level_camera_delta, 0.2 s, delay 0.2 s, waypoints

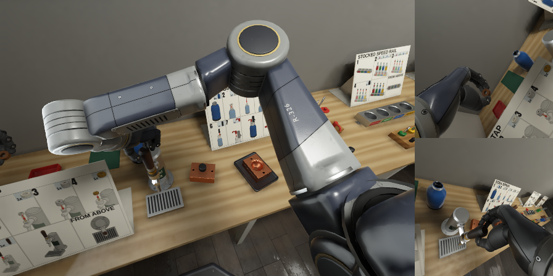R -173 404 304, 0 100 0, 37 0 93, 31, tips 16 23 125, 24 68 125, 6 68 126, -10 42 56, -22 42 51. L -481 348 253, -21 94 27, -11 25 -96, 14, tips 15 -31 124, 24 -60 125, 7 -60 125, -10 -43 56, -22 -42 51. Base. Head -17 49. Camera 726, 0 75 66, 100 0 0

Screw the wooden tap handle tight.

R500501500500495500508t500498500i500504500m500506500r500498505l500498504 L499500500500501500486t502489497i499506498m500503499r501501501l501501501 B500500500 E501500
